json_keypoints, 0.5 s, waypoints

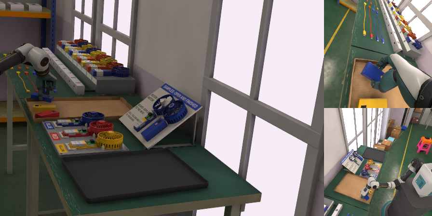R 535 -138 44, 0 0 -100, 85 52 0, 37, tips 15 20 124, 23 72 126, 6 72 125, -10 41 58, -21 41 53. Base. Camera -831 -1784 645, 78 56 -28, 60 -79 9
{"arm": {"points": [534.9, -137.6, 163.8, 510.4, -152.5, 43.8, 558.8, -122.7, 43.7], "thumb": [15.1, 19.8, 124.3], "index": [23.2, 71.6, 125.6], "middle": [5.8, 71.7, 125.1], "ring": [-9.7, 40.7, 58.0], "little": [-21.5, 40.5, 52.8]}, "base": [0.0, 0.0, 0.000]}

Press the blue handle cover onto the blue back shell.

{"arm": {"points": [516.3, -183.3, 190.3, 499.2, -195.9, 70.3, 532.6, -170.6, 70.2], "thumb": [18.0, 51.7, 115.1], "index": [21.6, 55.1, 121.5], "middle": [5.2, 56.4, 120.0], "ring": [-10.7, 43.4, 55.5], "little": [-21.5, 41.5, 50.8]}, "base": [0.0, -0.2, 0.000]}
